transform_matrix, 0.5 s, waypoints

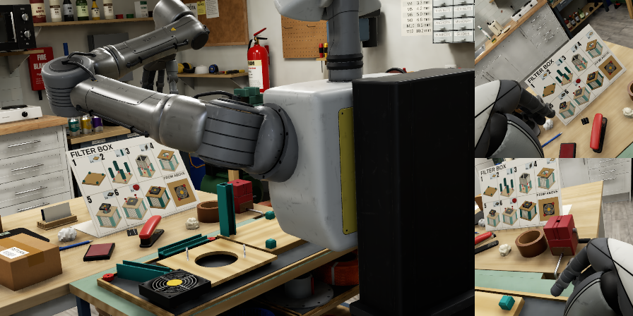R 696 -439 124, -19 72 -66, 98 18 -9, 29, tips 13 19 134, 16 82 136, 7 47 80, -11 43 71. L 658 58 450, 0 0 -100, -100 0 0, 104, tips 9 10 133, 25 -112 135, 6 -113 135, -11 -113 131. Base. Camera -769 779 617, 82 -53 -21, -56 -83 -7
right matrix: -0.056 0.980 -0.192 0.696 0.667 0.180 0.723 -0.439 0.743 -0.088 -0.664 0.124; gripper: 0.029; thumb: 0.013 0.019 0.134; index: 0.016 0.082 0.136; middle: 0.007 0.047 0.080; ring: -0.011 0.043 0.071
left matrix: 0.000 -1.000 -0.002 0.658 -1.000 0.000 0.002 0.058 -0.002 0.002 -1.000 0.450; gripper: 0.104; thumb: 0.009 0.010 0.133; index: 0.025 -0.112 0.135; middle: 0.006 -0.113 0.135; ring: -0.011 -0.113 0.131
base: 0.000 0.000 0.000

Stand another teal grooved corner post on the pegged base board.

right matrix: -0.018 0.985 -0.174 0.694 0.678 0.140 0.722 -0.481 0.735 -0.105 -0.670 0.085; thumb: 0.014 0.019 0.134
left matrix: 0.000 -1.000 -0.003 0.658 -1.000 0.000 0.002 0.058 -0.002 0.003 -1.000 0.449
